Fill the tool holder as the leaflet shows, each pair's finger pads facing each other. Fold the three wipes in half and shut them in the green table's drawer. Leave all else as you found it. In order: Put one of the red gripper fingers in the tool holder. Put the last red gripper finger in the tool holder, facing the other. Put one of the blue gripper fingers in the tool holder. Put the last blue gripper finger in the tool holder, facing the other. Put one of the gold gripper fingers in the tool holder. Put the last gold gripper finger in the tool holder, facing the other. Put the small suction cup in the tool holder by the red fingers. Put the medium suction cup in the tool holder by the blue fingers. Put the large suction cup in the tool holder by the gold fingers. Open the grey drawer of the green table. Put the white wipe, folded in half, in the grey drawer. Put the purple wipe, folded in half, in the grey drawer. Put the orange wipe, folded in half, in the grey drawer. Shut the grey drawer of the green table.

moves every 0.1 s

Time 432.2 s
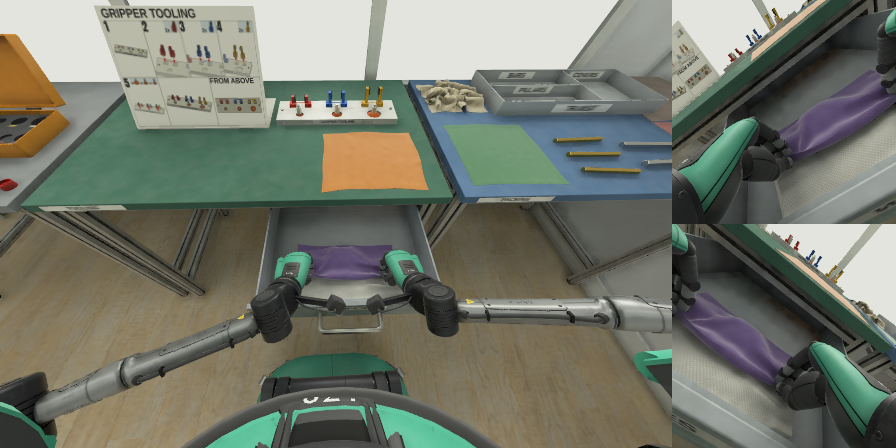C555 R533639306490598516492483598000t514544623i521554626m504553625r487548622l472550609e616560258 L484638304509598518499518402000t515455624i521441626m504444624r488447621l472445609e401589236 E497546

R500500503 L500500504501500500500
R500500503501500500500 L500500503
R500500503502500500500 L500500503501500500500
R499500503 L500500504502500500500
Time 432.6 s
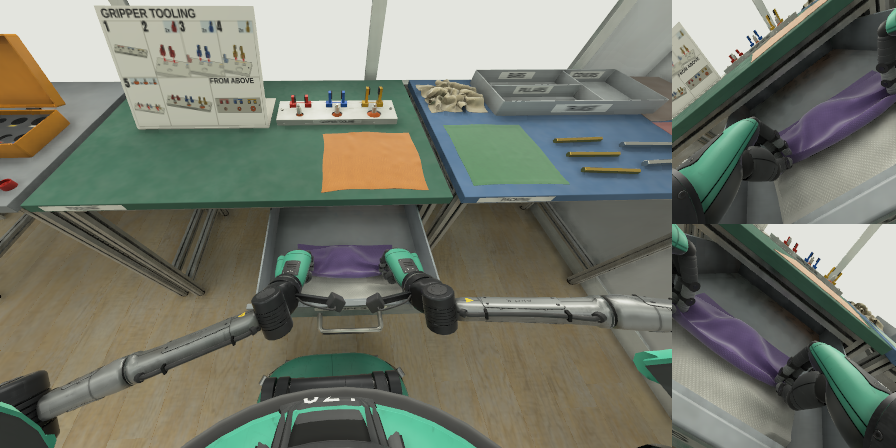C555 R533639307490598519492481598000t514544623i521554626m504553625r487548622l472550609e616560259 L484639306508598519498519402000t515455624i521441626m504444624r488447621l472445609e401589236 E497546

R500500503501500500500 L500500504
R500500503e499498504
R500500502 L500500502
hold
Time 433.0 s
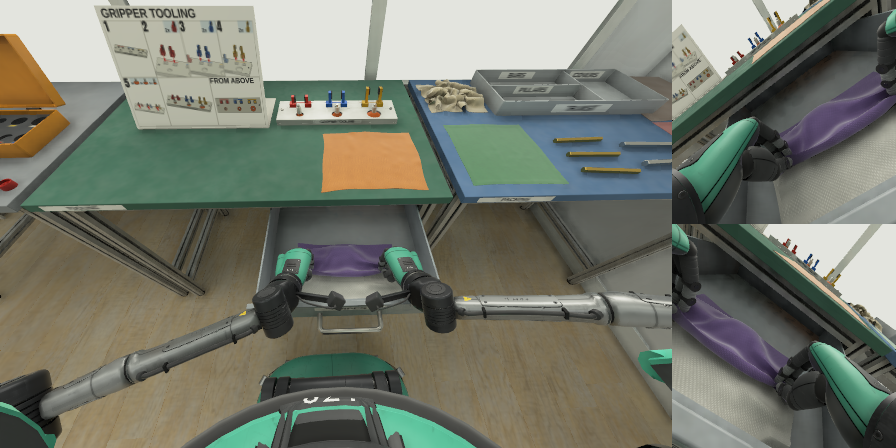C555 R532639308490598520492480598000t514544623i521554626m504553625r487548622l472550609e615560260 L484639307508598520498520402000t515455624i521441626m504444624r488447621l472445609e401589237 E497546

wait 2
Rt504520491i499486494m500495497r500502500l500501501 Lt503478489i500513495m500504498r500499500l500499500
Rt502505497i500497497m500503499r500510501l499508501 Lt501494496i500504498m500497500r500493501l500493500
Rt501488501i500510499m500512500r500516501l499515501 Lt500513500i500494499m500490501r500490500l500491500
Rt501482502i500514500m501514501r500519501l500518500 Lt500520501i500491500m500488501r500491500l501490500
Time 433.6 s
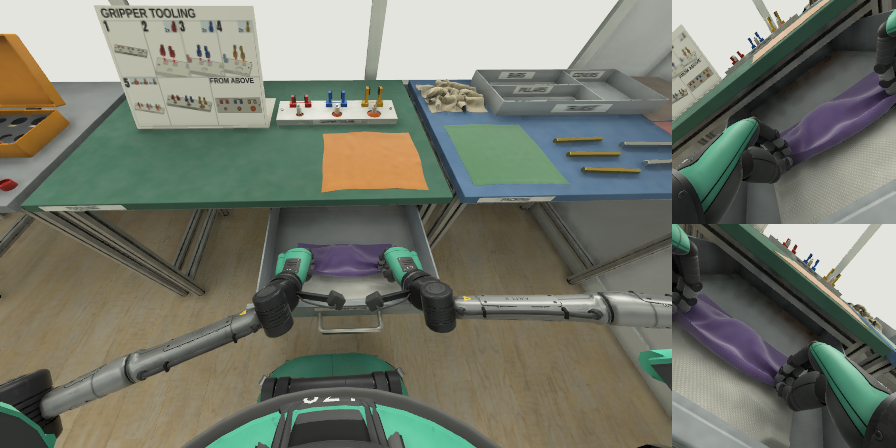C555 R532639308490598519492480598000t514543622i521556625m504557624r487556622l471557610e615560260 L484639307508598520499520402000t515456623i521441625m504441624r488441622l472440609e401589237 E497546

Rt501479502i499514500m500512501r501511499l501511499 Lt500523501i500489500r500490500l500491500
Rt500489501i500508500r500506499l501507499 Lt500512501i500494501l500493500
Ri500502500m500502500 Li500498500
Lt500499500i500501500
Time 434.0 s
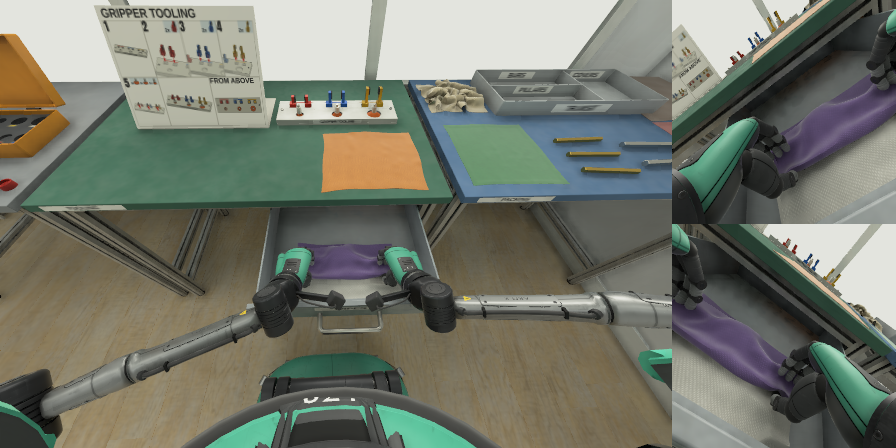C555 R533639308490598519492480598029t515524624i521569625m504569625r487568622l472570609e615560260 L484639307508598520498520402030t515476625i521431625m504432625r488431622l472430609e401589237 E497546

Rt500501500 Li500501500l500499500
Ri500499500
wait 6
R500497500 L500497500e498498503
R500493500 L500493500e497497504
R500489500 L500489500
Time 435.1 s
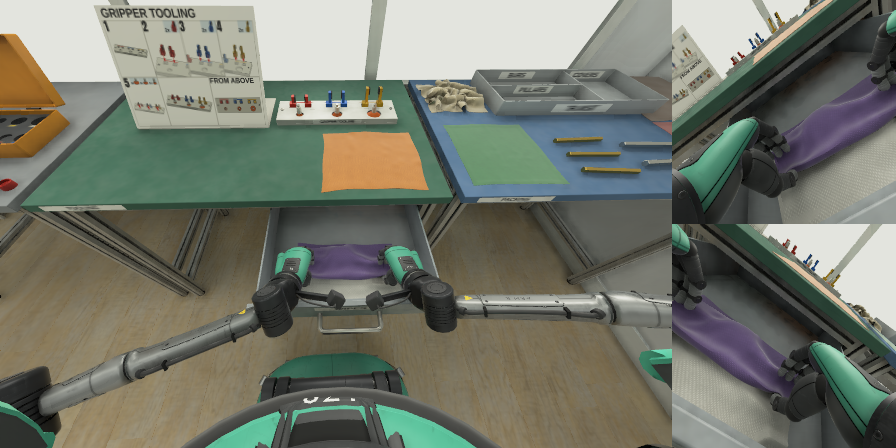C555 R533637308490598519492480598028t515525624i521568625m504569625r487569622l472571609e616559260 L484637307509598520498520402028t515475624i521432625m504432625r488431622l472429609e401589237 E497546

R500487500 L500487500
R500486501 L499486500
R500486501 L499486500
R500486501 L500486501
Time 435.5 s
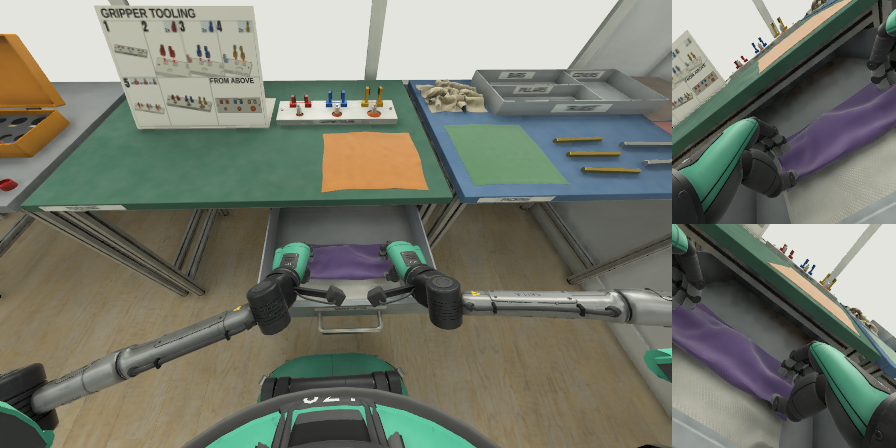C555 R533632309490598519492480598028t515525624i521568625m504569625r487569622l472571609e617557259 L483632307509598520498520402028t515475624i521432625m504432625r488431622l472429609e400588238 E497546

R500486501 L500486502
R500486501 L500486501
R499486501 L500486501
R500486501 L500485501
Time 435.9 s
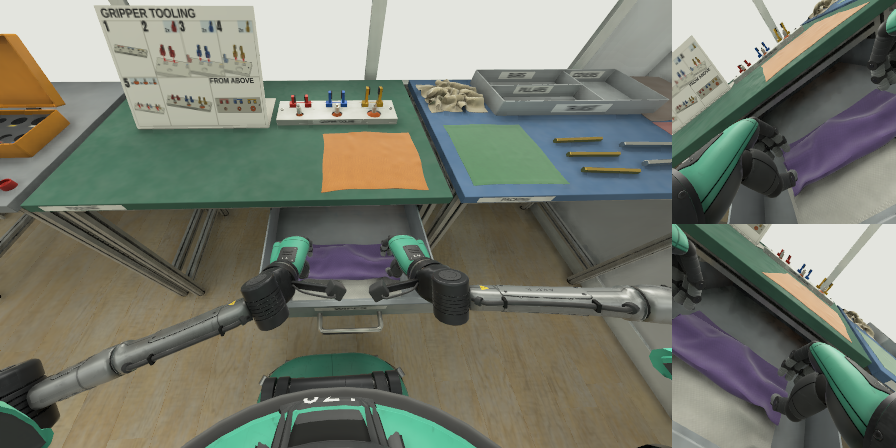C555 R533627309490598519492480598028t515525624i521568625m504569625r487569622l472571609e618554258 L483626307509598520498520402028t515475624i521432625m504431625r488431622l472429609e400587239 E497546

R500486501 L500486501
R500486502 L500486501
R500486502 L500487501
R500489501 L500489501e499497506
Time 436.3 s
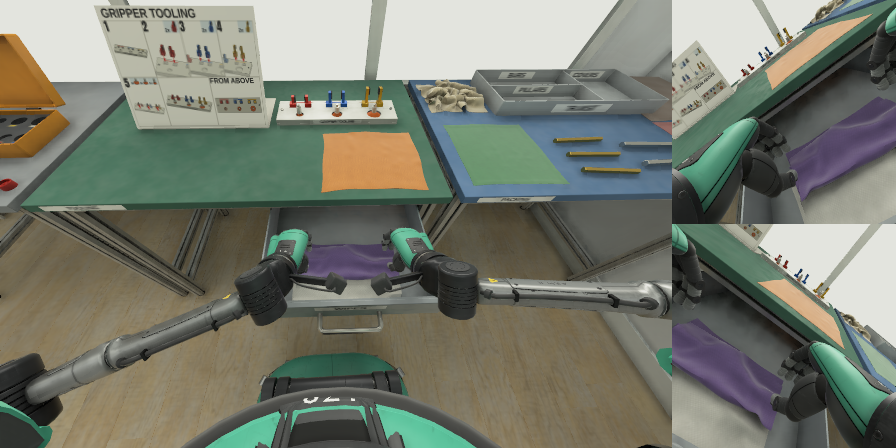C555 R533620310490598519491480598028t515525624i521568625m504569625r487569622l472571609e619552257 L483620308509598520498520402028t515475624i521432625m504431625r488431622l472429609e400587241 E497546

R500492500 L500492501
R500495500 L500496500
L500498500
L500499500
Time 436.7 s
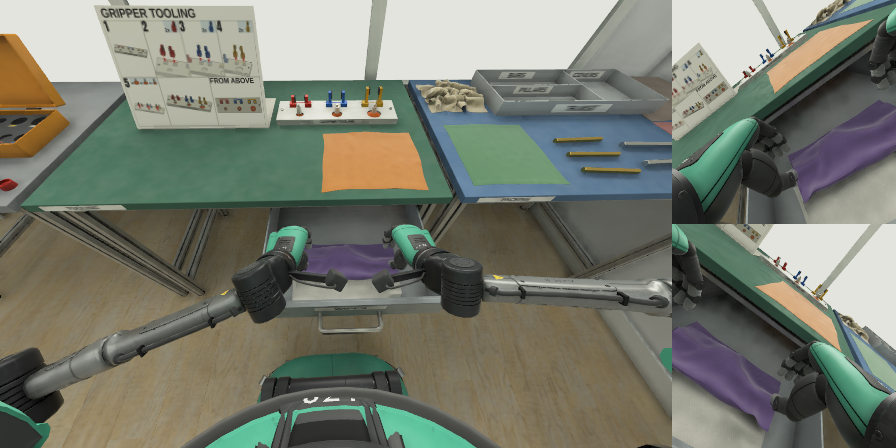C555 R533618310490598519492480598028t515525624i521568625m504569625r487569622l472571609e620551257 L483618308508598520498520402028t515475624i521432625m504431625r488431622l472429609e399586242 E497546

hold
R500499502t500496500i500504500m500503500r500504500l500504500 L500499501t500503500i500497500m500497500r500497500l500496500
R501495508499500500500t500492500i500508500m500508500r500508500l500508500 L501495507499500500500t500508500i500492500m500492500r500492500l500492500
R502491515498499499500m500507500 L501491515498501501500
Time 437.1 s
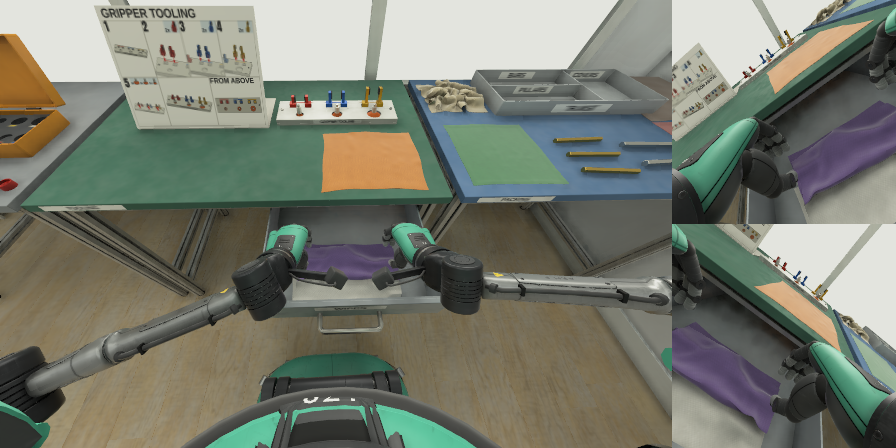C555 R533617311490598519491480598035t515522624i521572625m504572625r487572622l472574609e620551257 L484617310508598520498520402034t515478624i521429625m504428625r488428622l472426609e400586243 E497546

R503486524496499498500 L501486524496501501500
R504481531494499498500e498486512 L502481530494501501500
R506477532494499499500 L504476532494501501500
R508474530495499499500 L505474530494501501500
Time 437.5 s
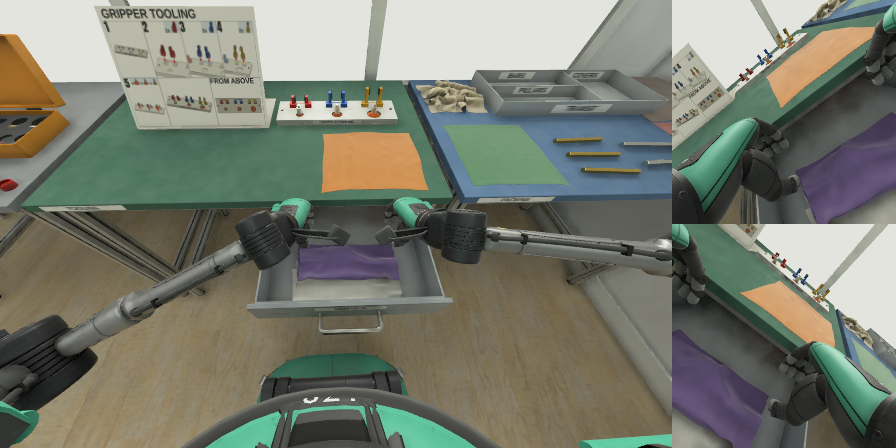C555 R535610322493599511489488599044t515517624i521576625m504576625r487577622l472579609e619546261 L485609321507599512496512401044t515483624i521424625m504424625r487423622l472422609e405585253 E497546

R509473528495500498500 L507473527495501501500
R510472528495500498500 L508473527496501501500
R512477529496499499500 L510477530496501502500
R514482531498499499500 L512482532497502502500e521487530
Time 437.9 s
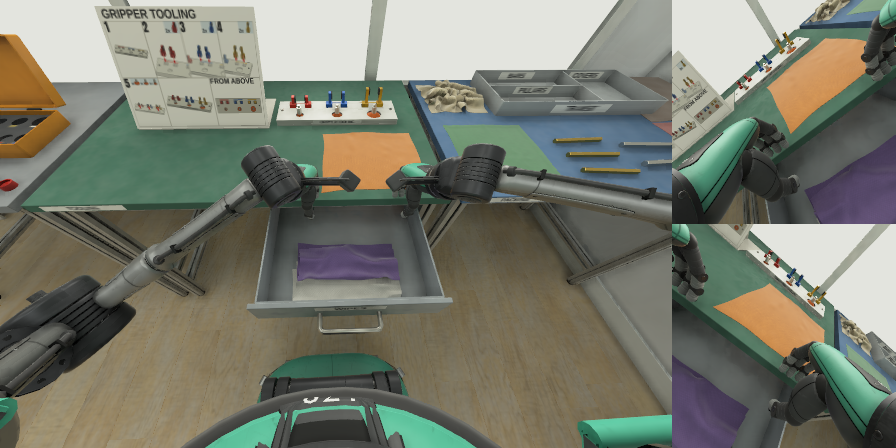C555 R539599334495600504488495599044t515517624i521576625m504576625r487577622l472579609e618541264 L488599333505600505495505400044t515483624i521424625m504424625r487423622l472422609e414582267 E497546

R515486533498499498500 L513485533498502502500
R515487534498499498500 L513487534498501501500
R515492535498499498500e493495512 L513491535498500501500
R514496536499499498500e491496514 L512496536499501501500
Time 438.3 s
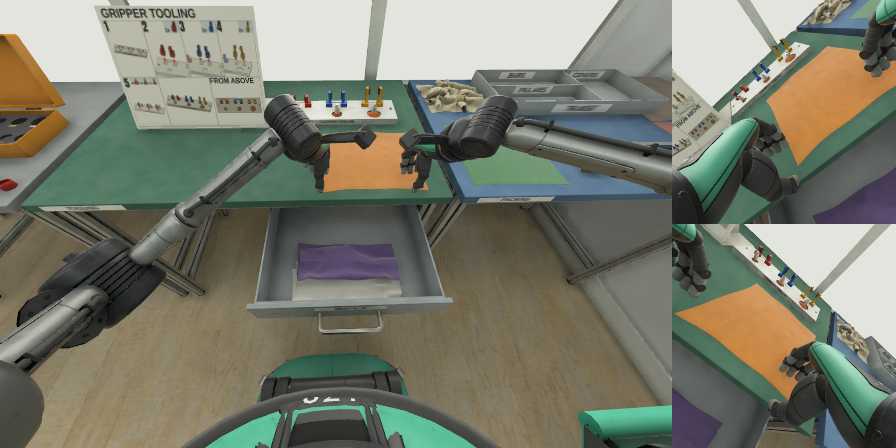C555 R546594349497600500486499599044t515517624i521576625m504576625r487577622l472579609e616539269 L494593348503600500493500400044t515483624i521424625m504424625r487423622l472422609e424576278 E497546

R513498537498499498500e489498516 L512499537499501501500
R513500537e487500517 L511500537498501501500
R513501537499500499500 L511501537
R512503536498500499500 L510503537499500501500
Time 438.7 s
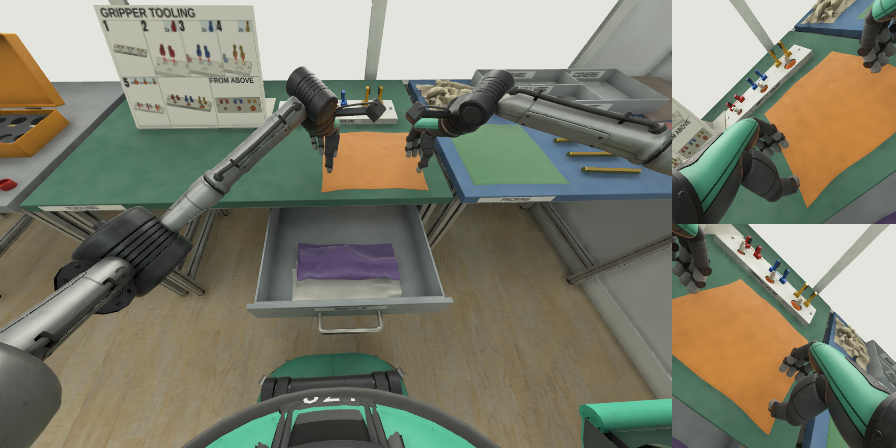C555 R551593365499600497485503599044t515517624i521576625m504576625r487577622l472579609e610539276 L499593363501600497491497400044t515483624i521424625m504424625r487423622l472422609e435569285 E497546

R508509535498500499500 L507510536498500501500
R504514534498500499500 L503515534498500500500
R502515527 L501515527
R501510519500500500500 L500510520
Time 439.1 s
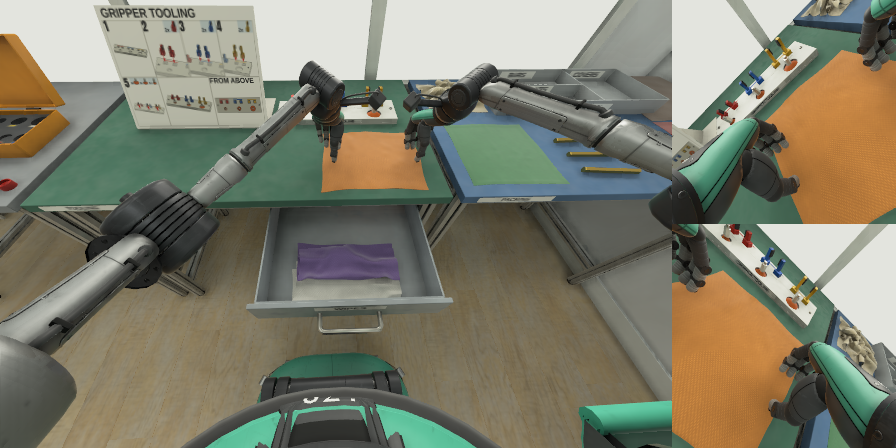C555 R553598379500600493485507599044t515517624i521576625m504576625r487577622l472579609e601541284 L501598377500600493491493401044t515483624i521424625m504424625r487423622l472422609e446562289 E497546

R501505509500500500500 L500505510501500500500
hold
hold
hold
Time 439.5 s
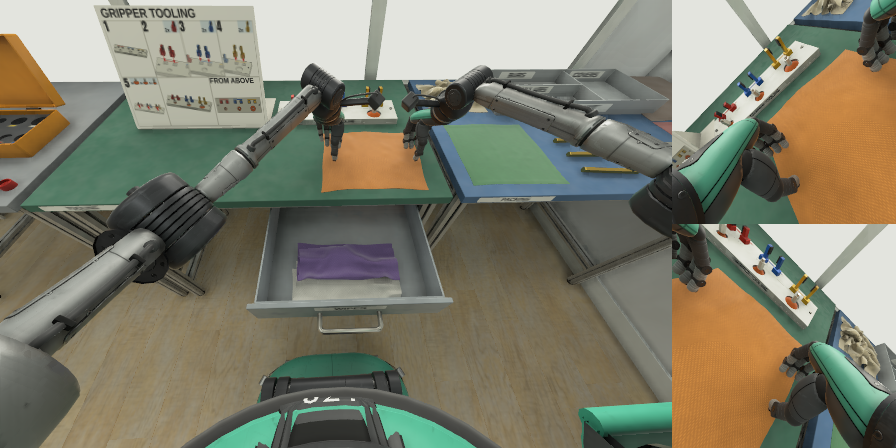C555 R554600381500600493485507599044t515517624i521576625m504576625r487577622l472579609e599542286 L501599380500600493490493401044t515483624i521424625m504424625r487423622l472422609e448560290 E497546

R500500500
hold
L500501500
R499501499
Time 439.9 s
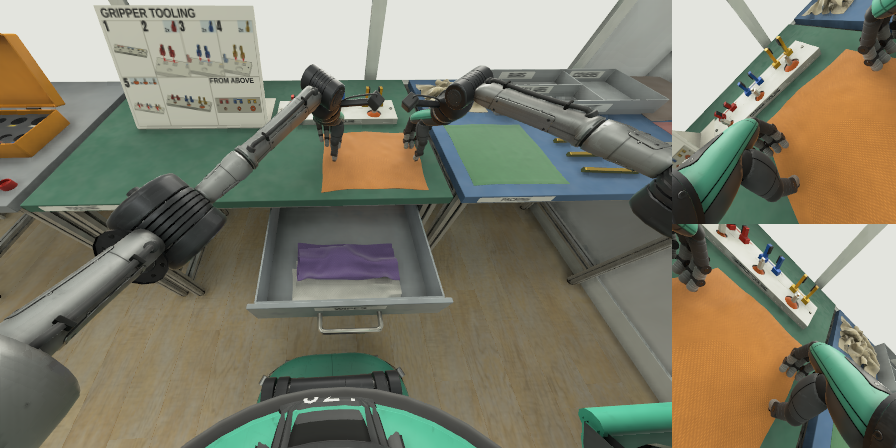C555 R554600381500600493485507599044t515517624i521576625m504576625r487577622l472579609e599542286 L501600380500600493491493401044t515483624i521424625m504424625r487423622l472422609e448561290 E497546

R498502499 L499502500
R498504499 L499504500
R498504499 L498505500
R498504499 L498505499
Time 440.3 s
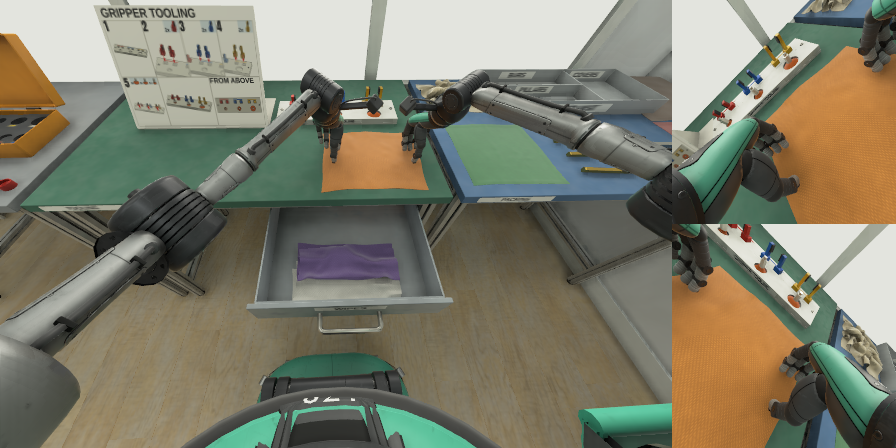C555 R553602381500600493485507599044t515517624i521576625m504576625r487577622l472579609e598543286 L500602380500600493491493401044t515483624i521424625m504424625r487423622l472422609e448561290 E497546

R499504499 L499504499
R499504499 L500504500
R500503499 L500504500
R500503499 L500503500
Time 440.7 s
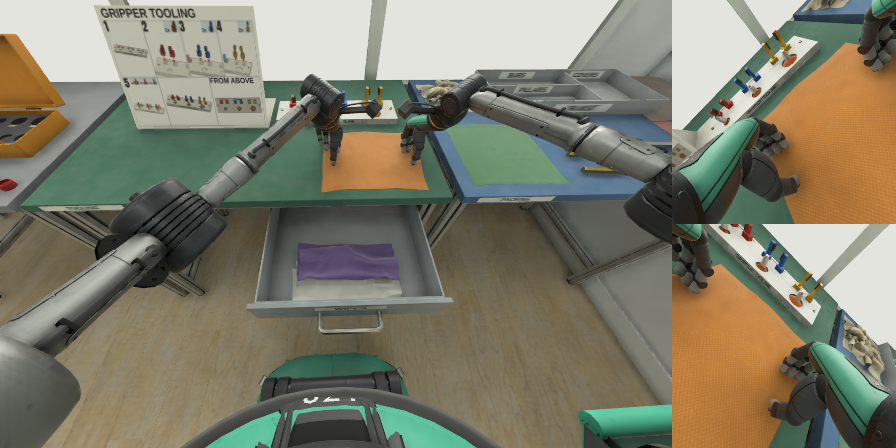C555 R553603381500600493485507599044t515517624i521576625m504576625r487577622l472579609e598544286 L500603380500600493491494401044t515483624i521424625m504424625r487423622l472422609e448562290 E497546

L499502500
R500503499
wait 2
L500502500499499500500
L500503500
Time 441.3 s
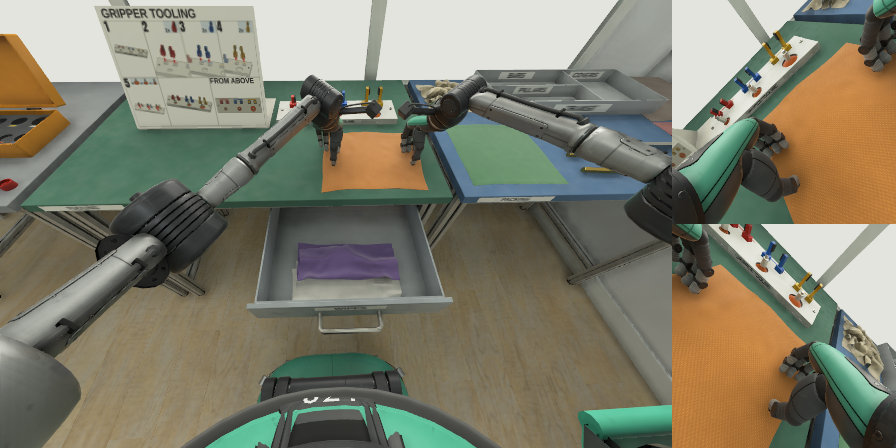C555 R553603381500600494485506599044t515517624i521576625m504576625r487577622l472579609e599544286 L500604380500600494491494401044t515483624i521424625m504424625r487423622l472422609e448562290 E497546

Lm500500501
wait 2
R500503499i500500501m500501501 L499504499
R500503498 L499504497
R500503496 L499504496
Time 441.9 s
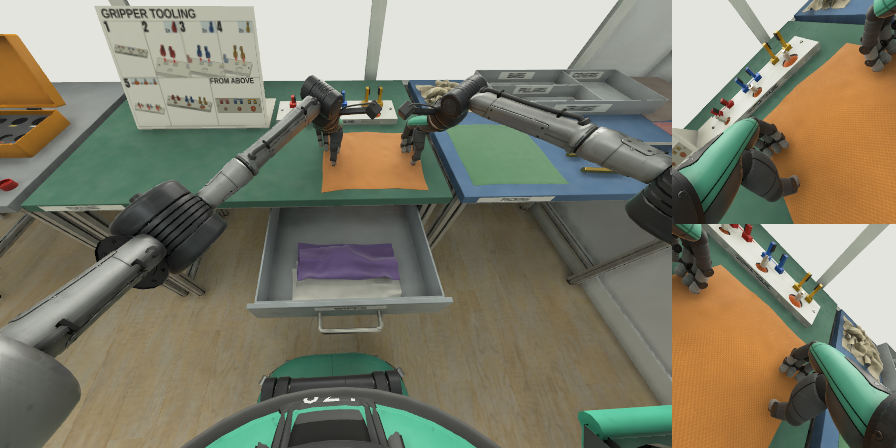C555 R553603381500600494485506599044t515517624i521577626m504577626r487577622l472579609e599544286 L500604380501600494491494401045t515483624i521424625m504423625r487423622l472422609e448563290 E497546

R500504494 L500504495
R500504494m500499500 L500504494m501502500
R500504493 L500504493
R500504493i500500499m501495499e503497498 L500504493m501505500
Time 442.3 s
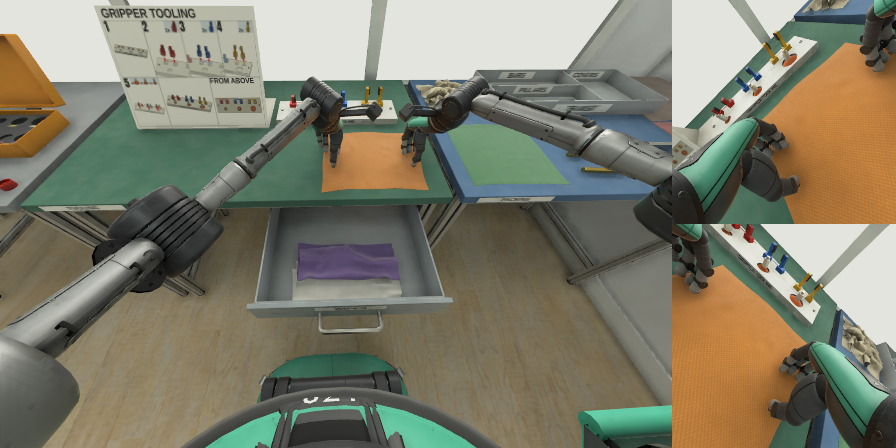C555 R553603379500600494485506599046t515517624i521577626m503581626r487577622l472579609e600544285 L500603378500600495491495401047t515483624i521424625m504419626r487423622l472422609e447564289 E497546

R501504493i500500499 L500504493m500507500
R501504493m501493499 L500504493m500508500
R501504494m500493499 L500504493m500509499
R501503494 L501505493m500509499
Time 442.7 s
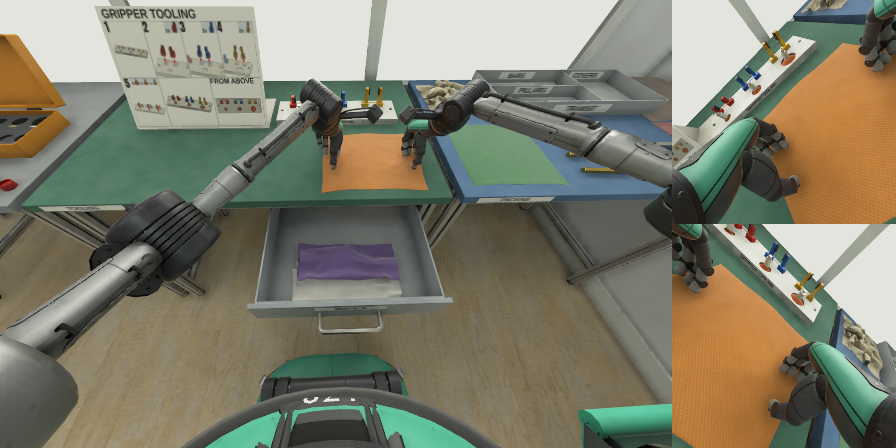C555 R553603377500600494485506599045t515517624i521577625m504578625r487577622l472579609e602543284 L500603376500600494491495401046t515483624i521424625m504421626r487423622l472422609e445565288 E497546

R501503493m500494500 L501504493m500508499
R501503494i500497500m500498500 L500504494
R500503495i500495500m500502500 L500504495m500507499
Ri500493500m500503500
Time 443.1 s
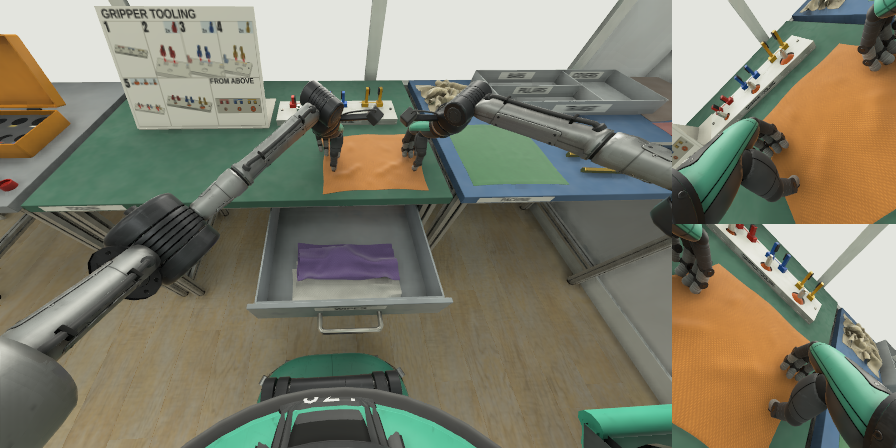C555 R553603375500600494485506599045t515517624i521581625m504573625r487577622l472579609e603543283 L500604375500600494491494401044t515483624i521424625m504424625r487423622l472422609e444567288 E497546

hold
Ri501492500 Lm500501500
Lm500496500
Ri501492499 Li500502500m500495500
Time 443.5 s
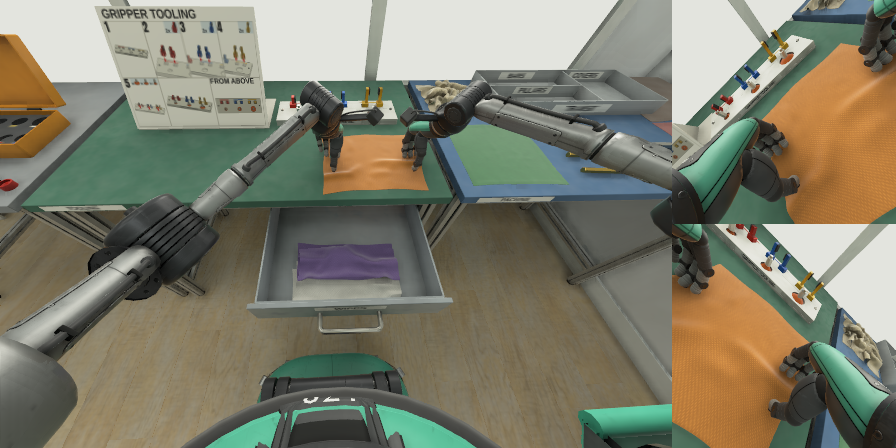C555 R553603375500600494485506599044t515517624i521578626m504576625r487577622l472579609e603543283 L500604374501600494491494401043t515483624i521422625m504427625r487423622l472422609e444567288 E497546

hold
Li500503500
hold
Ri499496500m500501501 Li501503500
Ri499497500
Li501504500
R501499500i500498500 L500499499500500500500
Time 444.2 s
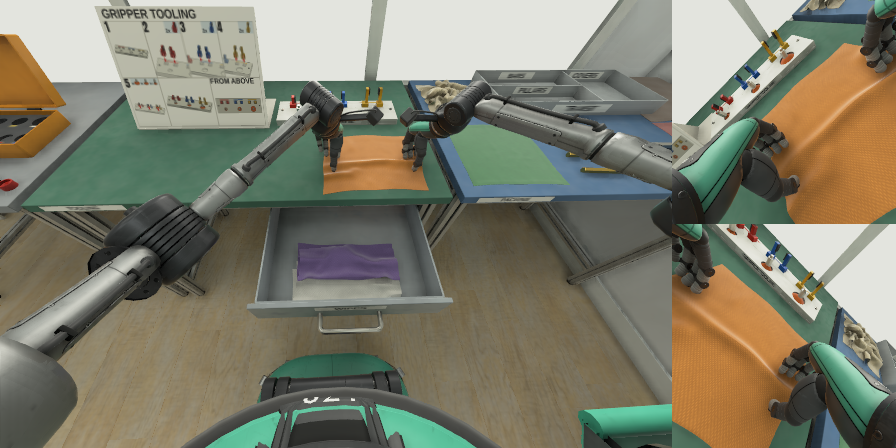C555 R553603375500600494485506599042t515517624i521573625m504576625r487577622l472579609e603543283 L500604374501600494491494401044t515483624i521422625m504424625r487423622l472422609e444567288 E497546

R501495500501500500500i500499500 L500494500i500504500
R500493501i500502500 L500492501501501500500m500499501
R500495500i500504500 Li499499500
L500499500500500500500i500498500
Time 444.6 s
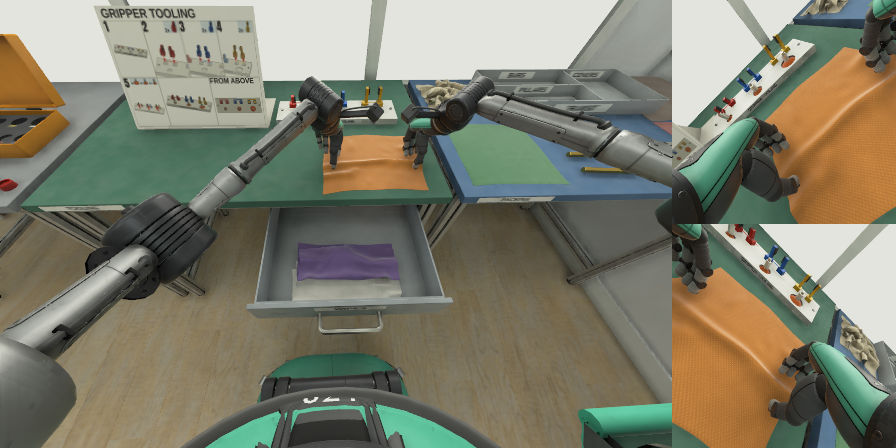C555 R553601375500600495485505599043t515517624i521574625m504577626r487577622l472579609e603542282 L500602374501600495491495401043t515483624i521426625m504424625r487423622l472422609e443566288 E497546

hold
Rt500499500i500502500r500501500l500501500 Lt500501500i500498500m500499500r500499500l500499500
R500500502t500493500i500507500m500506499r500507500l501505500 L500500501t500506500i500493500m500494500r500494500l500493500
R500500505501500500500t500492500i500508500m500508499r500508500l500508500 L500500503501500500500t500508500i500492500m500492500r500492500l501494500
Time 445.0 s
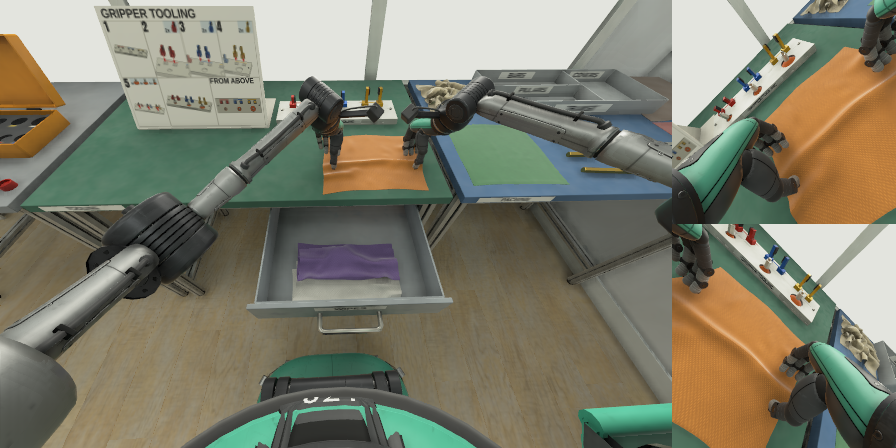C555 R553601375500600495485505599047t515516624i521578625m504578626r487578622l472580609e603542283 L500602375501600495491495401047t515484624i521423625m504422626r487422622l472419609e444566288 E497546

R499500510503500500500 L500500505503500500500i500493500
R499501513504500500500m500503500 L500500507504500500500l500497500
R499500512503500500500 L500501507503500500500
R500500510503500500500 L500501505503500500500
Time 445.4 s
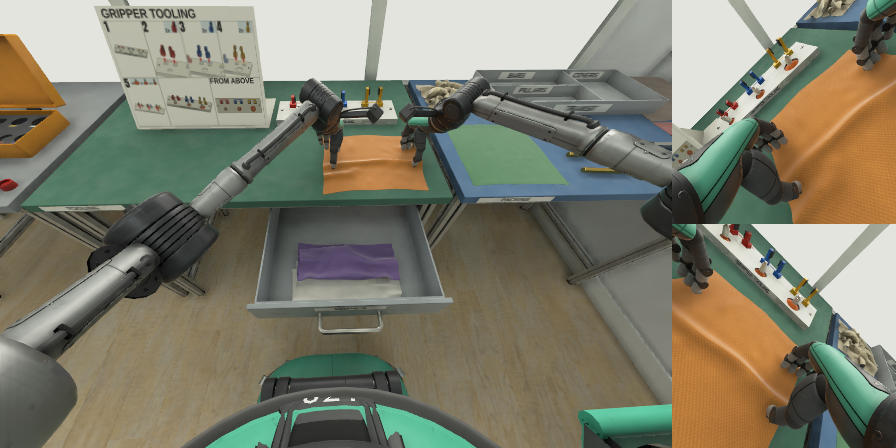C555 R553601380500600499485501599060t515509624i521584625m504584625r487585622l472587609e601543284 L500602378501600499491499400060t515491624i521416625m504416626r487415622l472413609e444566288 E497546

R500500506 L500500502
L500500501
hold
hold
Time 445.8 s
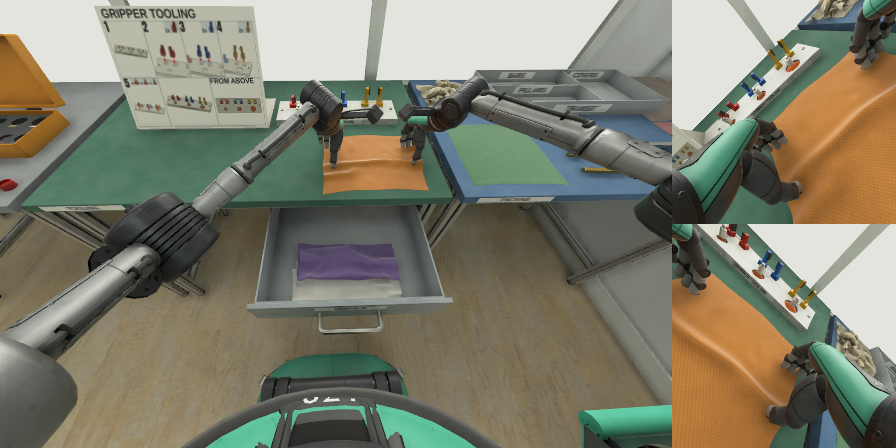C555 R552602382500600500485499599060t515509624i521584625m504584625r487585622l472587609e600543285 L500602379501600501491501400060t515491624i521416625m504416626r487415622l472413609e444566288 E497546

R500501500 L500501499
R500503500 L500503499
R500505499 L500505500
R500506499 L500506500e498499501
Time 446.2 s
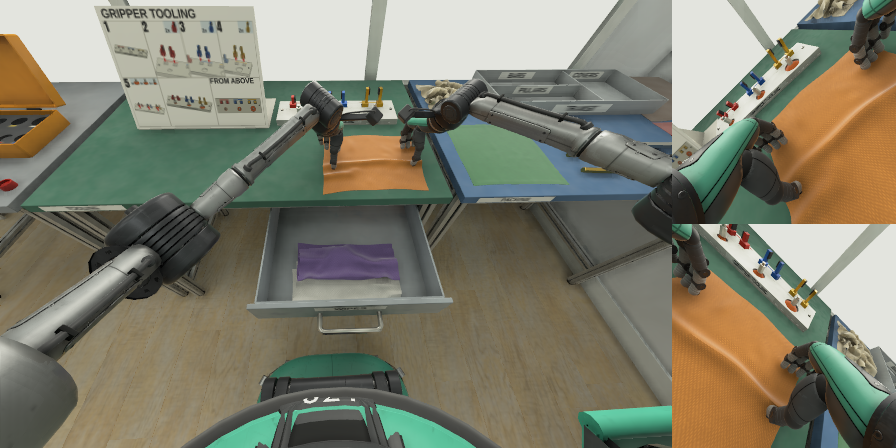C555 R552603382500600501485499599060t515509624i521584625m504584625r487585622l472587609e600544285 L500603378501600501491501400060t515491624i521416625m504416626r487415622l472413609e445566288 E497546

R500505499 L500505499
R500503500 L500503500
R500503500 L500503500
hold
